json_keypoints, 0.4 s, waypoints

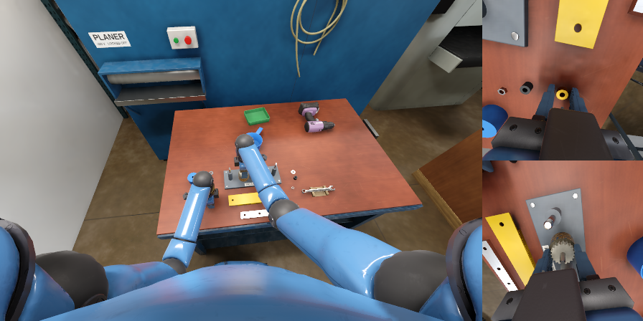R 572 -15 70, 0 0 -100, 99 11 0, 44. L 431 146 15, 0 0 -100, -99 -11 0, 32. Base. Head 0 55. Camera 102 0 845, 57 0 -82, 0 -100 0
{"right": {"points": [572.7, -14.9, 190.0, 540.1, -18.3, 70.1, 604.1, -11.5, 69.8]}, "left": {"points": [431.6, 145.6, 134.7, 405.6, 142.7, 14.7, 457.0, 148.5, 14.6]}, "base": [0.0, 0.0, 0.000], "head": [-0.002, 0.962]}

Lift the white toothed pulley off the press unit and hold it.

{"right": {"points": [573.0, -14.9, 210.3, 545.3, -17.8, 90.4, 599.4, -12.0, 90.1]}, "left": {"points": [432.4, 145.7, 171.0, 406.3, 142.8, 51.1, 457.8, 148.5, 50.9]}, "base": [-0.1, 0.1, 0.000]}
